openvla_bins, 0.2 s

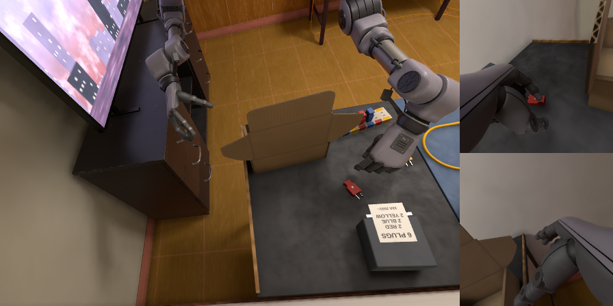R -87 -100 702, 86 50 11, -41 80 -43, 96, tips 15 -12 123, 26 105 124, 5 106 125, -16 106 122, -40 102 103. L 369 24 652, -4 39 92, 55 -76 35, 18, tips 15 -23 124, 22 -69 125, 5 -43 74, -11 -40 66, -27 -38 59. Base. Camera 700, -20 -51 -83

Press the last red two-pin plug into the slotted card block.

128 128 128 128 128 128 255 128 128 128 128 128 128 128 128 128 128 128 128 128 128 128 120 149 126 129 156 149 47 128 128 128 128 128 128 128 128 128 128 128 128 128 128 128 128 128 128
